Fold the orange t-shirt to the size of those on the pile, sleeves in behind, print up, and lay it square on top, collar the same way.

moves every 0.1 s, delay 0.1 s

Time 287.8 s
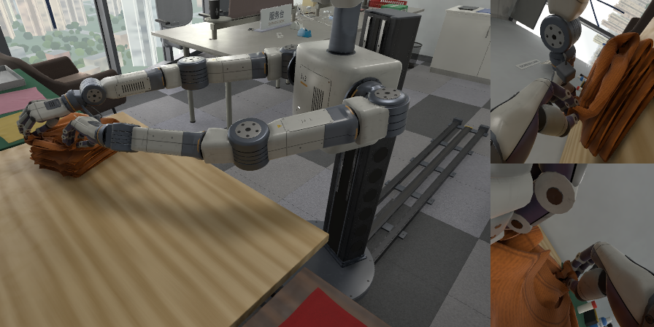C534 R338621478434575499446452431001t513543622i521559625m504561626r487554622l472555609e456591530 L378622465428568513547561437000t515455622i525443626m503442626r488449622l472448609e501599423

L499505493502498500500t500503501i497503499m501503499r500495500l500494500
L500503494502498500500t501510502i498498499m501499499r500492500l501494500
Lt501510502i498499499l500494500
L501500498t501511501i498496499m500496499r500494500l500494500
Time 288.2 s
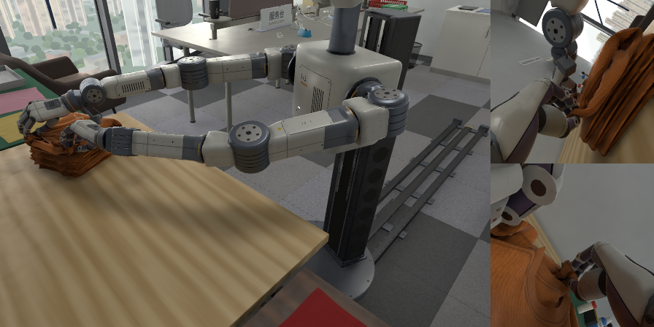C534 R338621478434575499446452431001t513543622i521559625m504561626r487554622l472555609e456591530 L377623463428568513549563440005t515462624i522442625m504442625r488443621l473442609e502600422

L502499499t500505500i499497500m500497500
Lt500504500i500495500m500496500r500495500l500495500
Rt505521490 L501498499t500501500
L502497500t500503500i500496500m500496500r500496500l500495500
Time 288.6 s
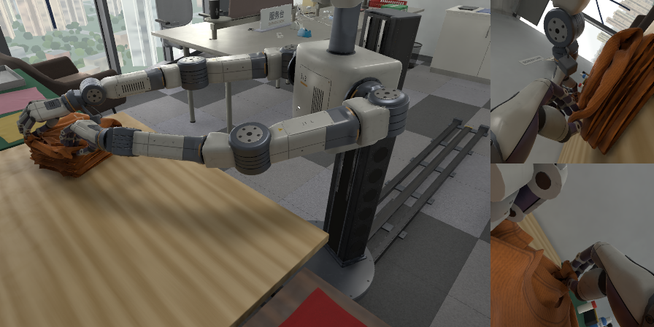C534 R338621478434575499446452431001t513543622i521559625m504561626r487554622l472555609e456591530 L378623462428568513549563440016t515469624i521439625m504438625r488438621l473436609e502600420

L503494499l500497500
L505493499499499500500t500504500i500496500m500496500r500496500l500496500
L508490499
L511489500499499499500t500504500i500496500m500496500r500496500l500496500
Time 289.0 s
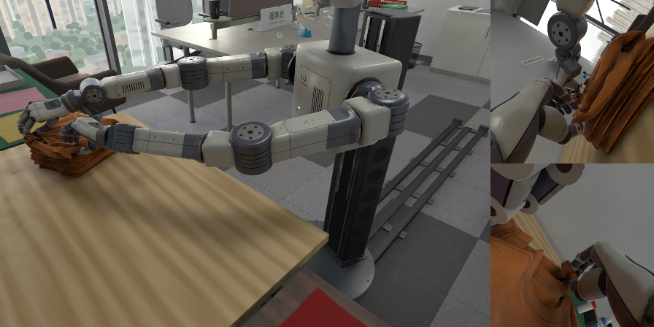C534 R338621478434575499446452431001t513544622i521559625m504561626r487554622l472555609e456591530 L379621462428568512550563440023t515472624i521434625m504434625r488434621l472432609e503598417

L513486499500499499500
L514485499500498499500t500504500i500497500m500496500r500497500l500496500
L515486500501498497500
L516486501501497496500t500503500i500497500m500497500r500497500l500497500
